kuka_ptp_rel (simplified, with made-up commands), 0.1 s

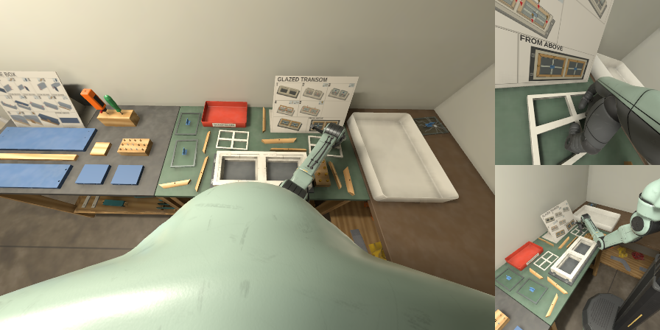R joints 38 31 69 -9 -65 15, 632 -445 10, 0 0 -100, 62 -78 0, 22, tips 22 28 129, 23 85 130, 8 52 90, -13 48 80. Torso joints 667. Base. Head 0 62. Camera 95 0 788, 47 0 -88, 0 -100 0

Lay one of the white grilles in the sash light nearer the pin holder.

PTP_REL {A1 -0.01, A2 -0.04, A3 -0.64, A4 -0.06, A5 0.67, A6 0.13}
GRIP(14.9)
SET_index({index_x 1.0, index_y -1.1, index_z -0.8})
